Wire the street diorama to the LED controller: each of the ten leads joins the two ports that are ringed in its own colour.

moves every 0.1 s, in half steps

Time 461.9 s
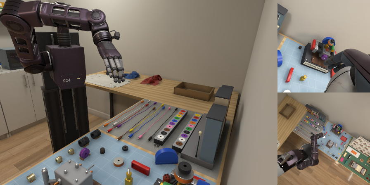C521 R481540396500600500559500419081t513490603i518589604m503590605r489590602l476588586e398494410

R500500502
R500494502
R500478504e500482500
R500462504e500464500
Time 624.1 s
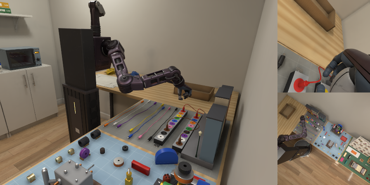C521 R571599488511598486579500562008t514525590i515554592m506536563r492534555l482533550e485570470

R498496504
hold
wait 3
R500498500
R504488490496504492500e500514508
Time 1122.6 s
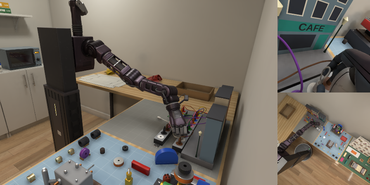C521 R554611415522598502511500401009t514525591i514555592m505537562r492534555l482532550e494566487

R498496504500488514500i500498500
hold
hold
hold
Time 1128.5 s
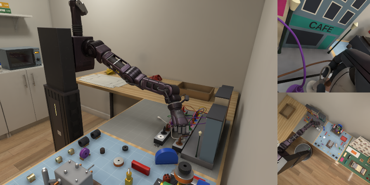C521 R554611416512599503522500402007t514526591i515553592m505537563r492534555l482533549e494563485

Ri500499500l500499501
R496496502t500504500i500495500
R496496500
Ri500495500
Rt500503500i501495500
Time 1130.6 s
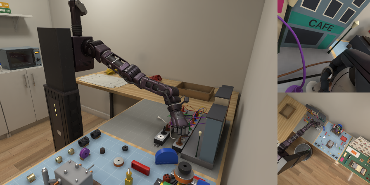C521 R554613415513599502522499402000t512534588i516541589m505537555r492534549l482534545e493560481

R498516508t503505499i501495498
R500510508t503506499m500501499
R502508510r500501499
R502508512m500501499l500501499
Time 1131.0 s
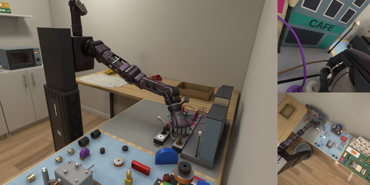C521 R554613415512599502522500402000t513534588i518542590m505538554r491535548l482535544e493561482

R502510514m500500499r500501499
R504510514
hold
hold
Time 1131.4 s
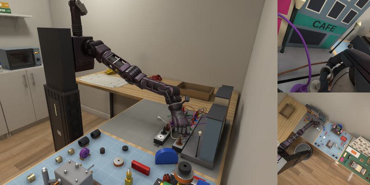C521 R555613416512599502522500402000t513534588i518542590m505538553r491536547l482536543e494561483

hold
R498510506
R498512508
R500516508
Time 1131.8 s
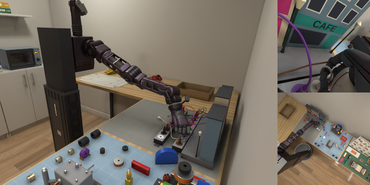C521 R555613417512599502522500402000t513534588i518542590m505538553r491536547l482536543e494562484

R500520508
R498522506
R498524506
R498520504
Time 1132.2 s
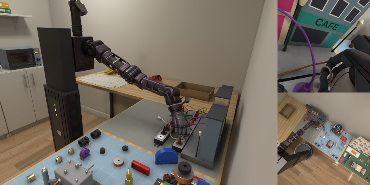C521 R555614417512599502522500402000t513534588i518542590m505538553r491536547l482536543e494561483

hold
hold
hold
hold
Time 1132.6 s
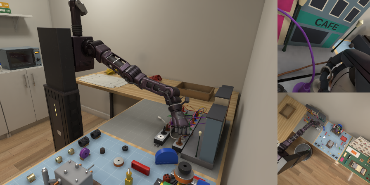C521 R555614417512599502522499402000t513534588i518542590m505538553r491536547l482536543e494561483

hold
hold
hold
hold
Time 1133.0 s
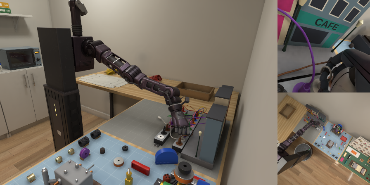C521 R555614417512599502522499402000t513534588i518542590m505538553r491536547l482536543e494561483

hold
hold
hold
hold
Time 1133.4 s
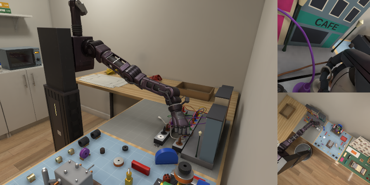C521 R555614417512599502522499402000t513534588i518542590m505538553r491536547l482536543e494561483

hold
hold
hold
hold
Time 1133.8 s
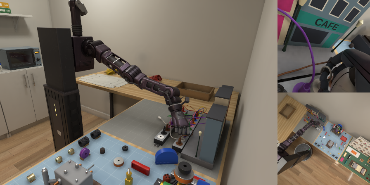C521 R555614417512599502522499402000t513534588i518542590m505538553r491536547l482536543e494561483

R498510506
R498502504t502500501i499499500m500499502r500500501l501499502
R498498502t501491503i498509502m500499506r500499503
R498496500t501485503i498517502m500500507r500498507l501498506
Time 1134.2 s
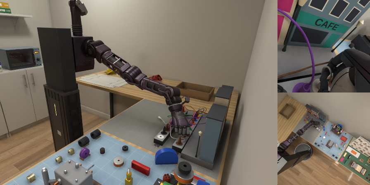C521 R555614417512599503522500402000t513533588i517543590m505537555r492536548l482535544e494562484

R498496498t501484503i498518501m500500505r500499504l500498505
R498494496t500491501i497515500m500500504
R498492496t500497499i497509499r500500502
R498488496t500500499l500500501
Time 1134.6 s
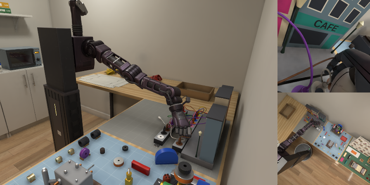C521 R556613416512599503522500402018t514519591i514562591m505537562r492534553l482533549e494559481

R498484498
R498476500i499501500r500500501
R496470502i499500501
R496468506i499499501
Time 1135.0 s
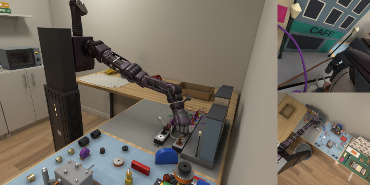C521 R556609415512599503522500402019t514519590i514563591m505537562r492534555l482533550e494558481

R496478506i499499501
Ri500498500
Ri500498500
Ri500498500
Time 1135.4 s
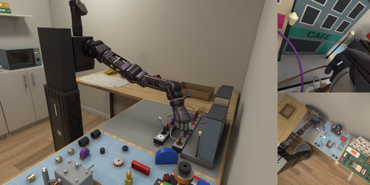C521 R556607415512599503522500402018t514519590i514562592m505537562r492534555l482533550e495559483

hold
R496494504498498500500t501504500i501495500
R494484506496494498500i501495500
R488472510496488496500i501495500e507528532
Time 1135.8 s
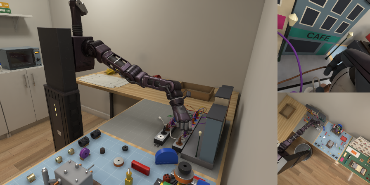C521 R555606415512599502523500403014t514521590i514558592m505537562r492534555l482533550e495561485

R479460517494480492500t500502500
R471454523492472490500t500502500
R467464529492466490500t499498500i500498499
R465478531494464490500t500502499i501495498m500500499l501500499
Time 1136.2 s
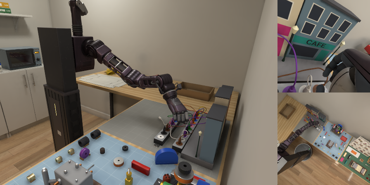C521 R550597419519598500541492409010t515524590i515554592m505537562r492534555l482533550e495571495

R465490531498462488500t500500499i500498499m500500501l501500500
R465496531498462490500t500505498i500496498m500500499r500500499l500500499
R465498533500464490500t500500501i499503501m500500501r500500501l500500501
R467496533500464490500t500500501
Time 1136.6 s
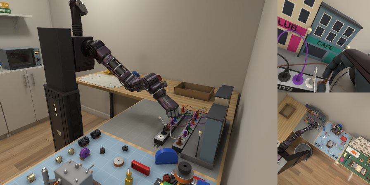C521 R544596425525597504561488422006t514526589i515551590m505537562r492534555l482533549e492578499

R473496525500470492500e523480519
R481494517500478494500e567422534
R483498517502482496500e581382531
R481500519502482498500e562382510
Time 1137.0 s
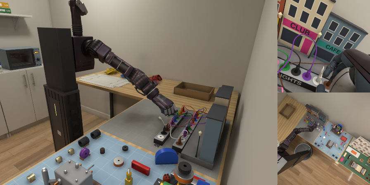C521 R539595430530595510575483436008t514525590i515554591m505537563r492534556l482533550e502566504

R479500519502478496500e542380489
R479498521502476496500e527374473
R475496521502474494500e508378452
R475496523502474494500e494398446
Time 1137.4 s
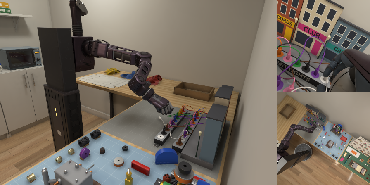C521 R536595434531594516583482447008t514525590i515554591m505537563r492534556l482533550e508540499

R477498523502474494500
R479498523504474494500e476438447
R479496521504474494500e468434443
R479498521504476494500e466448445
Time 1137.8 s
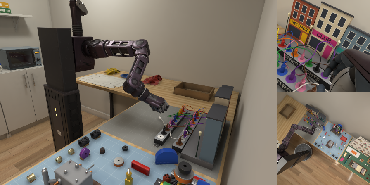C521 R530595439531592524591478465008t514525590i515554591m505537563r492534556l482533550e503525489

R481500523504476494500e466460451
R485498520504480496500e469472459
R488498516504486496500e477482471
R492498510502492498500e487492484
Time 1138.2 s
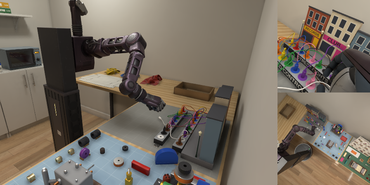C521 R526595443530590531595476478008t514525590i515554591m505537563r492534556l482533550e497518480

hold
hold
hold
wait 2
R502498502
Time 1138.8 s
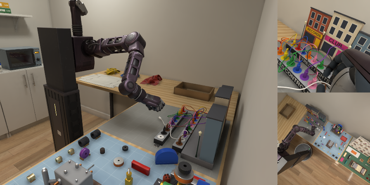C521 R526595443530590532595476479008t514525590i515554591m505537563r492534556l482533550e496518479

R504498502
hold
R500498502
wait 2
R500496500
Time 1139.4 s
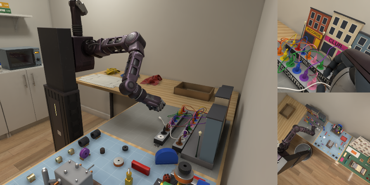C521 R527595443530590532595476479008t514525590i515554591m505537563r492534556l482533550e496518480

R500486492496504500500
R503474484494508500500
R505458476492514500500e509486518
R507446472490516500500e515486528
